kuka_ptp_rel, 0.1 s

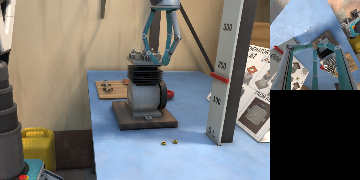R joints 102 54 -87 75 -87 97 85, 616 -331 997, 3 3 -100, -45 89 1, 19, tips 0 -16 199, 14 8 200, -14 8 200. Torso joints 308. Camera 443 -1052 1121, 13 95 -29, 99 -12 5

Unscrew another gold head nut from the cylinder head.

PTP_REL {A1 1.03, A2 -0.15, A3 0.31, A4 2.66, A5 1.07, A6 0.60, A7 11.87}
GRIP(19.2)
